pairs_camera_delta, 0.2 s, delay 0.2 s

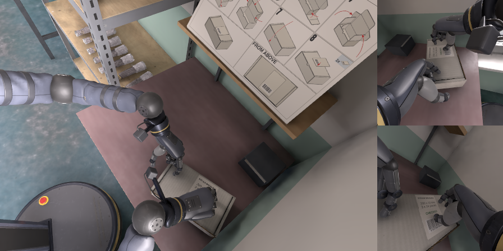R 48 225 627, 23 36 91, 93 -36 -9, 20, tips 11 22 124, 15 70 126, 7 44 74, -10 40 66, -22 39 59. L -78 139 660, -34 76 56, -92 -39 -3, 41, tips 15 -8 124, 15 -85 125, 6 -44 74, -10 -40 66, -22 -39 59. Base. Camera 1528, 13 -46 -88

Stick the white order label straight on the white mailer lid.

R: position x=+18 y=-14 z=+21 rotation rx=+0.3 ry=+0.3 rz=+0.0 grip=-1 thumb thumb_x=+11 thumb_y=+0 thumb_z=+1 index index_x=+0 index_y=+0 index_z=+0 middle middle_x=+0 middle_y=+0 middle_z=-1 ring ring_x=+0 ring_y=+0 ring_z=+0 little little_x=+0 little_y=+0 little_z=+0 | L: position x=+0 y=+3 z=+6 rotation rx=+0.3 ry=-0.9 rz=+0.8 grip=+1 thumb thumb_x=+0 thumb_y=+1 thumb_z=+0 index index_x=+0 index_y=-1 index_z=+1 middle middle_x=-1 middle_y=+0 middle_z=+0 ring ring_x=+0 ring_y=+0 ring_z=+0 little little_x=+0 little_y=+0 little_z=+0 | base forward=+0 left=+0 turn_left=+0.0
